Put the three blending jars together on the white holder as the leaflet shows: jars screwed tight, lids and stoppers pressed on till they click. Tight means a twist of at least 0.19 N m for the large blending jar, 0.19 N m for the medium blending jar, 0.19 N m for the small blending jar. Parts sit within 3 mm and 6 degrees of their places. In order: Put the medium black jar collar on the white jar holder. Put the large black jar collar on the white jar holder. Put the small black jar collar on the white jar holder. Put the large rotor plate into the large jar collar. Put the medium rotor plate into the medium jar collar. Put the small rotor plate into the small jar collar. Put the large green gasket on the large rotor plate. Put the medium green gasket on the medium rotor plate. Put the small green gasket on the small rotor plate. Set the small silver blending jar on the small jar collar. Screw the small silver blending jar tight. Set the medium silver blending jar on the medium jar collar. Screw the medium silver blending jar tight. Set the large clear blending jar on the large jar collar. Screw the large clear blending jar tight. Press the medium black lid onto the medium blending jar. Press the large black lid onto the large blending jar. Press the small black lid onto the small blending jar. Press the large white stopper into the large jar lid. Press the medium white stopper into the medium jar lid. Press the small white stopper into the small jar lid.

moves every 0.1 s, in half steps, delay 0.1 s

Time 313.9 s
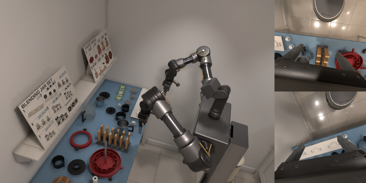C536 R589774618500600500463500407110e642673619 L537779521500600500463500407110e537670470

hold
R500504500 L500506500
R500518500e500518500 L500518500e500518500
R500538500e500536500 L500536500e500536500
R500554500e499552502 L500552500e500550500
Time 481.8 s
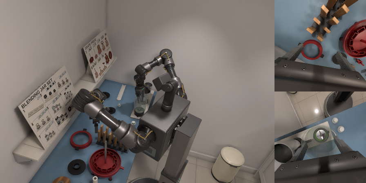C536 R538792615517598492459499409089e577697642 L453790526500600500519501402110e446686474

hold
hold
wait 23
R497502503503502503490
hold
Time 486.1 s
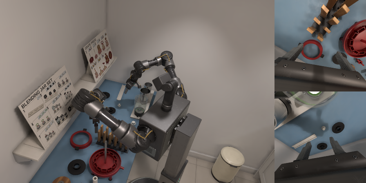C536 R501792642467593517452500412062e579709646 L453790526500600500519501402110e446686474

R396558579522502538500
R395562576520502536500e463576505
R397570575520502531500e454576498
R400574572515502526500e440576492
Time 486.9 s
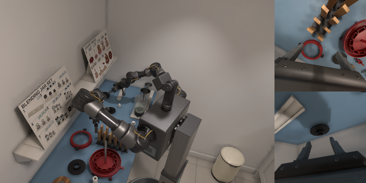C536 R464817668440572534450499414062e559736643 L453790526500600500519500402110e446686474

R467538519503500503500
R482520509
hold
hold
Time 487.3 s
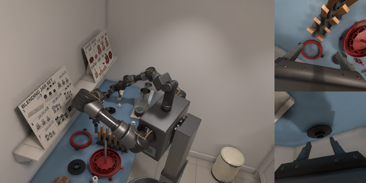C536 R458823671438570535450500413062e554741640 L453790526500600500519500402110e446686474

hold
R494508505
R487516508501500498500
R477526512
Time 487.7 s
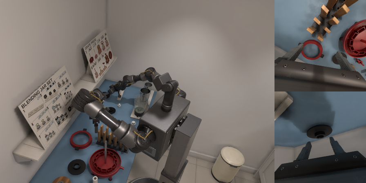C536 R457825672439570536450500414062e553743640 L453790526500600500519500402110e446686474

R473528513
R474530515
R477526514
R482520511
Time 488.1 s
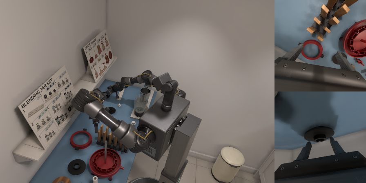C536 R452830674439571535450500413062e547749635 L453790526500600500519500402110e446686474

R487514508500500500460
R495508503500500500460
R499502502500500500460
R500498500500500500460
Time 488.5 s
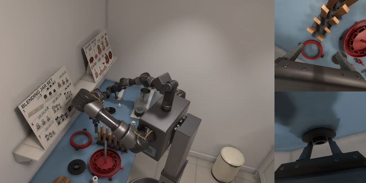C536 R450832675439571535450500413044e544751633 L453790526500600500519500402110e446686474

R500498500500500500490
R499498497500500500490
R501496498500500500490
R502478501
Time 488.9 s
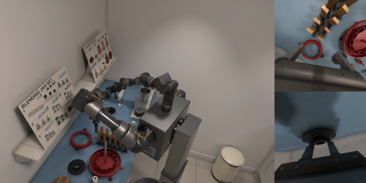C536 R450832675439571535450500413043e544751633 L453790526500600500519500402110e446686474

R509454499e519458519
R533424496e546432540
R562406488e578414553
R593398483e611408560
